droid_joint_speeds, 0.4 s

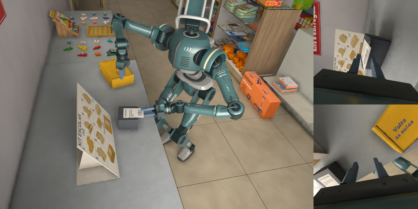R joints 113 39 -104 103 -72 87 -67, 445 -158 164, -1 0 -100, -79 -62 0, 45. L joints 50 60 -79 121 -29 -24 4, 503 114 80, 79 -59 -17, -13 10 -99, 30. Torso joints 291. Base. Camera 1148 828 972, -55 -52 -65, -73 68 7

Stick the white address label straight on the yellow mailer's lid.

[0.00, 0.00, 0.00, 0.00, 0.00, -0.01, 0.00, 0.59, 0.07, -0.01, -0.08, -0.02, -0.05, -0.01, 0.07, 0.73, 0.003, 0.000, 0.000, 0.000]
